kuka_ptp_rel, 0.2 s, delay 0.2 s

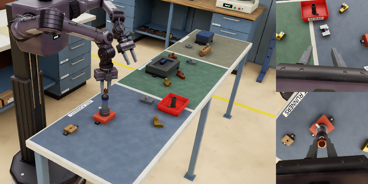R joints 117 26 -124 104 -64 18 -149, 472 -113 173, 0 0 -100, 72 70 0, 22. L joints 100 82 -106 131 -48 -19 -72, 479 234 202, 57 -24 -79, -39 -92 -1, 50. Torso joints 803. Base. Camera 1049 -1357 964, -27 83 -50, 93 35 8

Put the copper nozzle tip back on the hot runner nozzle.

R: PTP_REL {A1 -0.76, A2 -0.07, A3 -0.32, A4 -0.10, A5 0.50, A6 -0.74, A7 0.01}
R: GRIP(0.0)
